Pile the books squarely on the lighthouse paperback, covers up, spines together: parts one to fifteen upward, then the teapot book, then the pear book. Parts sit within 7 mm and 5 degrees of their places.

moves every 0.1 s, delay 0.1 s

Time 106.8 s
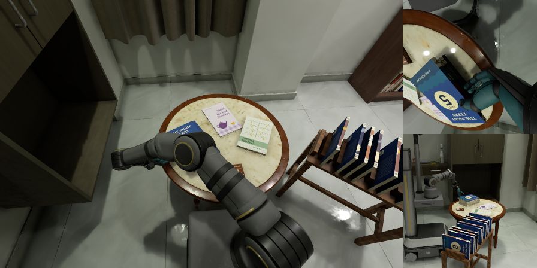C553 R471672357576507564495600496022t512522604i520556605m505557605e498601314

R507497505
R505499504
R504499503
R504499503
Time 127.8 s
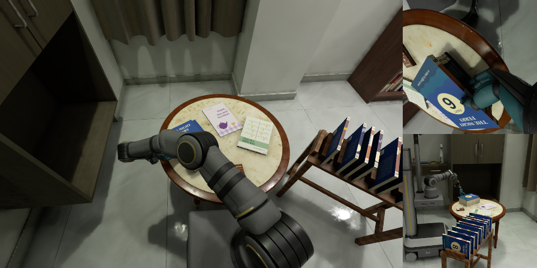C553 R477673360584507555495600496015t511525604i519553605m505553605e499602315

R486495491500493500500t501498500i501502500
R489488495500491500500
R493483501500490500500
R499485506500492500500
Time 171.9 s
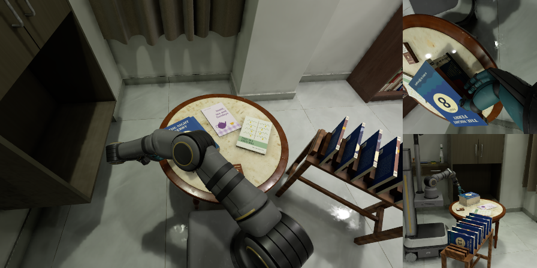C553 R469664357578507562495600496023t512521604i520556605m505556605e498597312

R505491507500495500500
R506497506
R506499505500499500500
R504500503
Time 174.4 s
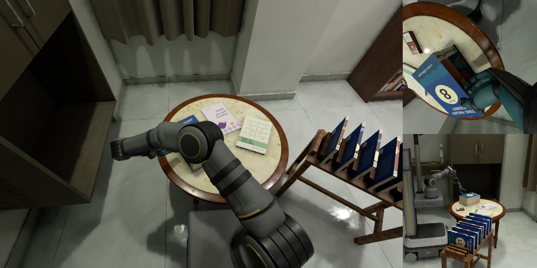C553 R472659360575507566495600495018t513526604i520557605m505555605e501590313

R511451501493504502500t501507498i500497499m500497499
R529457507487509503500t500499500i500498500m501500500
R544472513481512504500
R551486514478515506500
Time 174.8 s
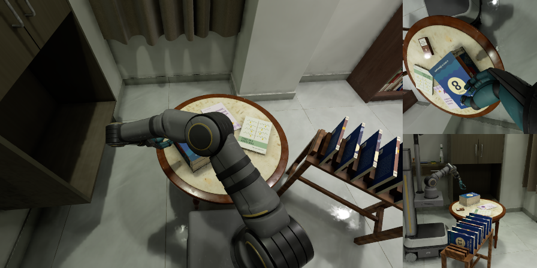C553 R479645361579517558491598484016t513526604i520555605m506554605e510581315

R554496514477516508500
R553500512477516510500
R552502510478515512500e544499514
R550502508479515514500e545501512
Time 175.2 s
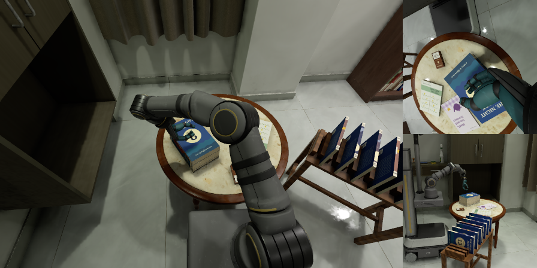C553 R497645364585539536476589461018t513524604i520554605m506555605e524579319

R548502506481515516500
R545502505483515517500
R542502504485515519500
R541501503487514520500
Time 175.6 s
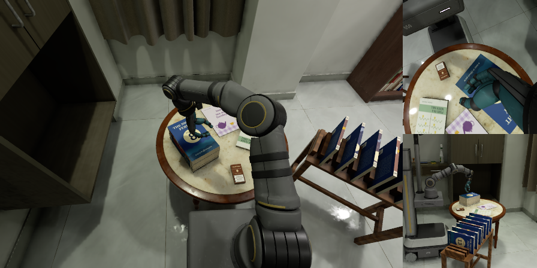C553 R513647365579560511452572450018t513524604i520554605m506555605e539579322

R539500504489514522500
R538499504492514523500
R537498505494515523500
R536498505496515523500
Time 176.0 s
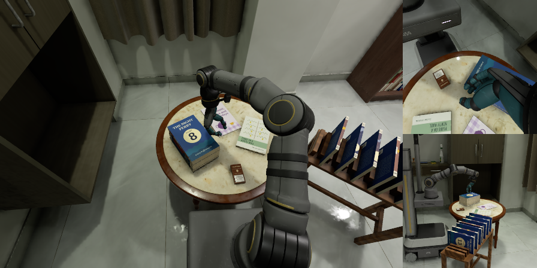C553 R523647366563577493430553452018t513524604i520554605m506555605e550579321

R536497507498515524500e545507488
R536496508501515524500e545508485
R537495509503516523500
R538494509506516522500
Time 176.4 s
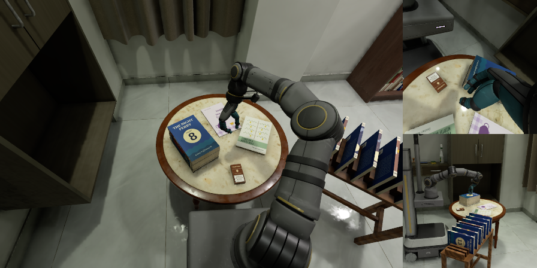C553 R536647368534592483409527468018t513524604i520554605m506555605e569581316

R540494510508516522500
R541494510510516521500
R543494511511516521500
R542495510512516519500
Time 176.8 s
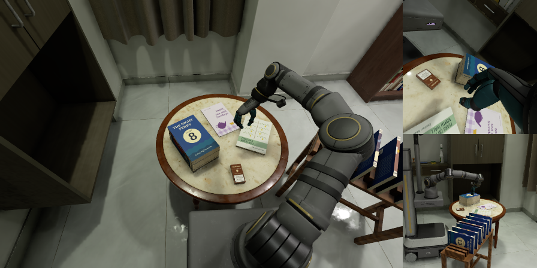C553 R549645372507599489401505488018t513524604i520554605m506555605e582584307

R536496509511514516500
R527497506508511511500
R515498504505506506500
hold
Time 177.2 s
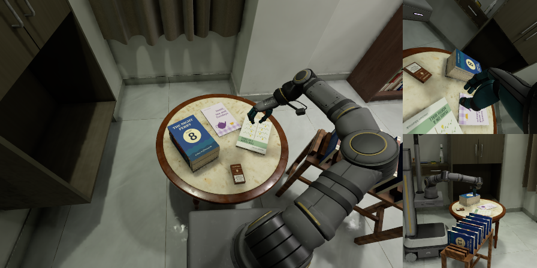C553 R558644375490600500400490502018t513524604i520554605m506555605e589587301

hold
hold
R500500500
hold
hold
R499501500
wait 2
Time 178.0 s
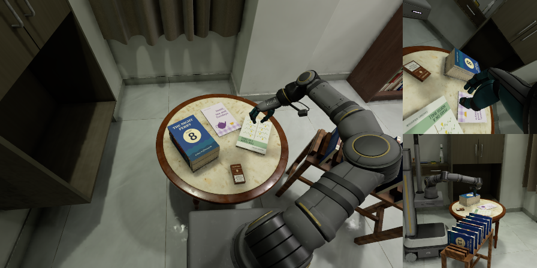C553 R559644375490599501401490502018t513524604i520554605m506555605e589587300

hold
hold
B500498497
B502491488
B504482474
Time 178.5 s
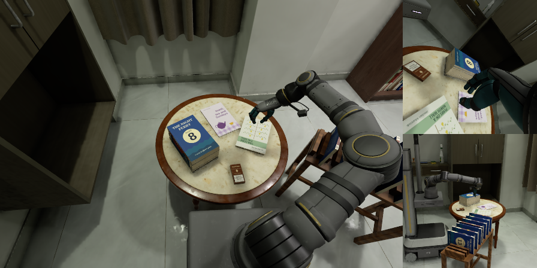C553 R559644375490600501401490502018t513524604i520554605m506555605e590587300

B506471460
B507463448
B508455438
B508450430
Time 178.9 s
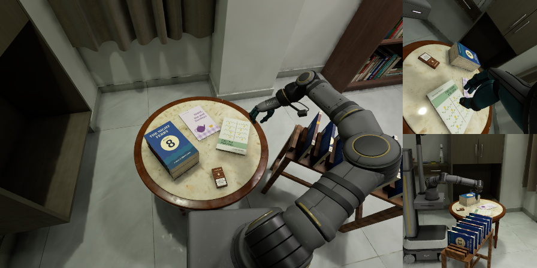C553 R559644375490600500401490502018t513524604i520554605m506555605e590587300

B509446424
B509445421
B509445421
B508447425
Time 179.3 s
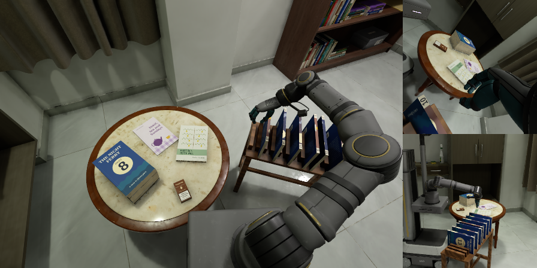C553 R559644375490599500401490502018t513524604i520554605m506555605e589587300

B508451431
B508457439
B507464449
B505473462
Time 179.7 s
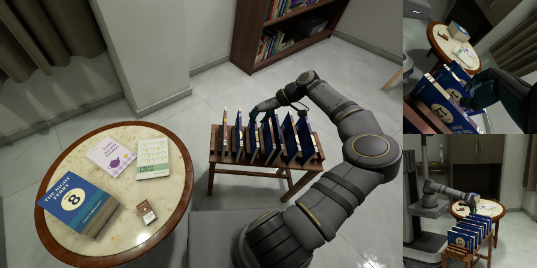C553 R558644375490599500401490502018t513524604i520554605m506555605e589587300

B503483475
B502493489
hold
hold
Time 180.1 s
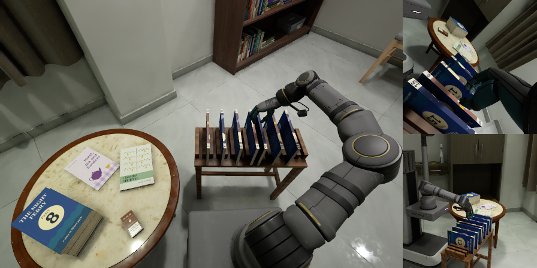C553 R558644375490599500401490502018t513524604i520554605m506555605e589587300

hold
hold
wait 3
R499506501
R498512503500499500500
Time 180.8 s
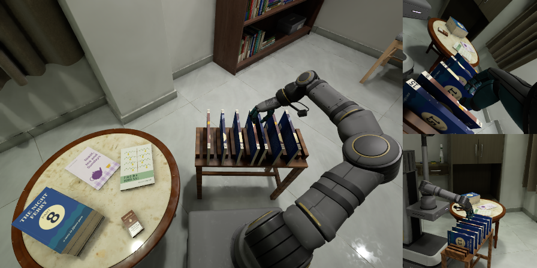C553 R558644375490599500401490502018t513524604i520554605m506555605e589587300

R497522504
R496527505
R497528503500499500500
R498525502
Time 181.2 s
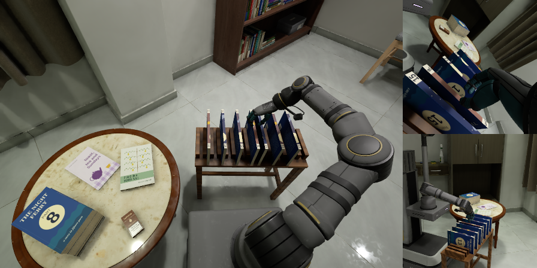C553 R557651376490599500401490501018t513524604i520554605m506555605e589590302

R499520501
R500516500
R500510500
hold
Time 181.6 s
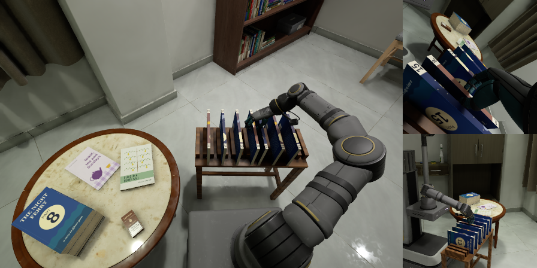C553 R557659376490599500401490501018t513524604i520554605m506555605e589594304

R500501500
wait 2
Rt500504500i500496500m500496500
R499500500500500499500
R498500500t500504500i500496500m500495500
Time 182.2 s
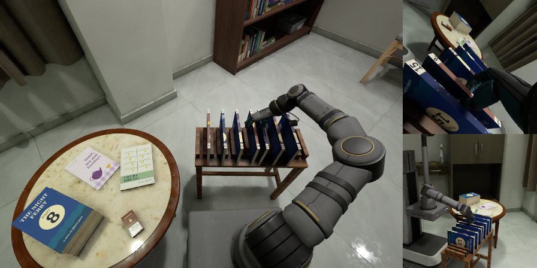C553 R557659376490599500401490501016t513525604i520554605m506554605e589594304

R498499500500500498500t500504500i500496500m500495500
R498499500t500504500i500496500m500495500
Rt500499500i500496500m499500500
R498500500500500499500t500505499i500499500m499498499
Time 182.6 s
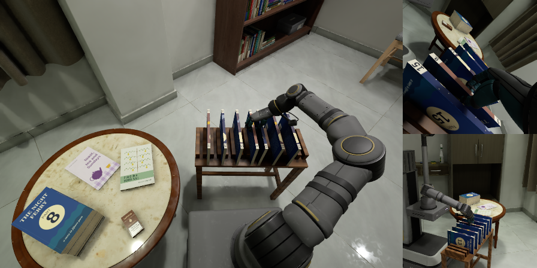C553 R557659376492600500400492501009t513528605i520549605m506549606e589593304

Rt501514495i499496498m499494497
R499499500t502522491i498493496m499491495
R500496500500500499500t503522491i498491496m499490495
R501487500500500497500i498490496m500489495
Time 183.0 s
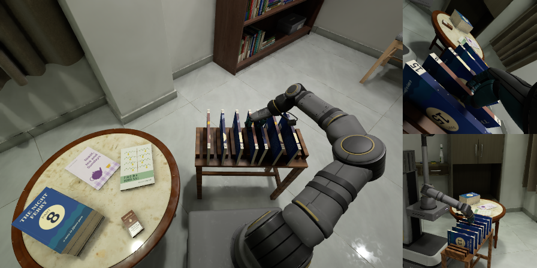C553 R556659376493600500400493501006t513530604i520549605m505548605e589593304

R501477500500500495500m500489495
R502459501500500494500
R501443501500500495500
R501428500
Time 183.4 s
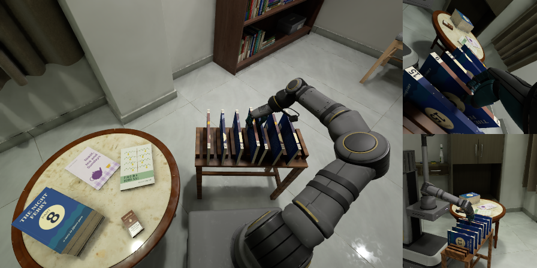C553 R557650376498600500400498501006t513530604i519548605m505548605e587585303

R499422500500500498500
R493426502500498497500e483477501
R485436505500496494500
R474458509500493489500
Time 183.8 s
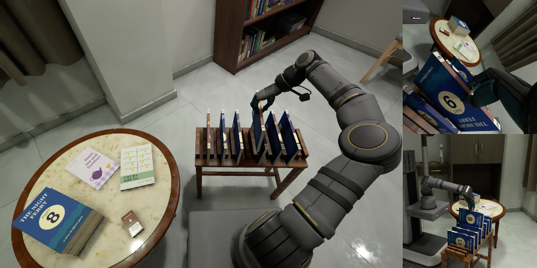C553 R556625377502600501400502500006t513530604i519548605m505547605e581576302

R466478512501490485500
R460494514502489482500
R459501514502489481500t501521491
R457505513503490480500
